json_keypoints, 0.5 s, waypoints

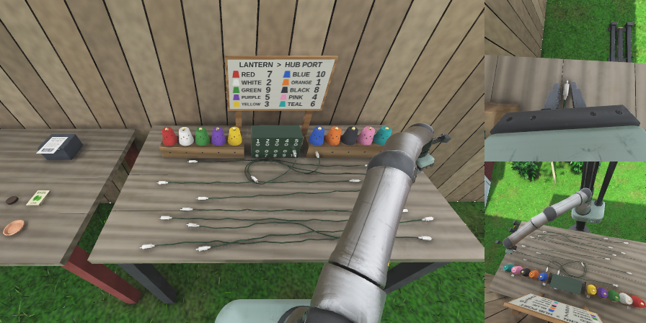R 610 -574 51, 8 -50 -86, -99 -15 0, 22. Base. Head 0 46. Camera 13 150 704, 70 0 -72, 0 -100 0
{"arm": {"points": [600.8, -514.0, 154.4, 630.7, -570.3, 50.6, 589.5, -576.7, 50.6]}, "base": [0.0, 0.0, 0.000], "head": [0.000, 0.799]}

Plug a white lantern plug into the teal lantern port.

{"arm": {"points": [604.5, -508.8, 120.5, 630.7, -566.6, 16.5, 589.1, -570.4, 16.5]}, "base": [0.0, 0.1, 0.000]}
